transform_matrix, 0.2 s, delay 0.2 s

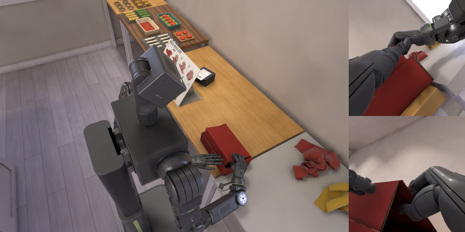R 447 -81 943, 36 90 -22, 38 7 92, 1, tips 10 27 104, 18 41 104, 3 41 105, -10 42 101, -24 41 92. L 326 -59 871, 59 -29 -75, -67 33 -66, 25, tips 46 -87 63, 22 -120 82, 3 -128 87, -15 -120 83, -33 -100 75. Base. Camera -70 -413 1884, 30 57 -77, 89 -45 1
right matrix: -0.848 0.384 0.365 0.447 0.421 0.070 0.905 -0.081 0.322 0.921 -0.221 0.943; gripper: 0.001; thumb: 0.010 0.027 0.104; index: 0.018 0.041 0.104; middle: 0.003 0.041 0.105; ring: -0.010 0.042 0.101; little: -0.024 0.041 0.092
left matrix: -0.442 -0.674 0.591 0.326 -0.897 0.332 -0.293 -0.059 0.001 -0.660 -0.752 0.871; gripper: 0.025; thumb: 0.046 -0.087 0.063; index: 0.022 -0.120 0.082; middle: 0.003 -0.128 0.087; ring: -0.015 -0.120 0.083; little: -0.033 -0.100 0.075
base: 0.000 0.000 0.000

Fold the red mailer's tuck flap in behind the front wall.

right matrix: -0.846 0.390 0.363 0.446 0.422 0.073 0.904 -0.080 0.326 0.918 -0.226 0.942; gripper: 0.000; thumb: 0.016 0.065 0.083; index: 0.016 0.027 0.097; middle: 0.005 0.021 0.090; ring: -0.010 0.037 0.099; little: -0.024 0.040 0.092
left matrix: -0.440 -0.801 0.406 0.334 -0.893 0.340 -0.295 -0.010 0.098 -0.492 -0.865 0.919; middle: 0.004 -0.129 0.085; ring: -0.015 -0.121 0.082; little: -0.033 -0.103 0.071
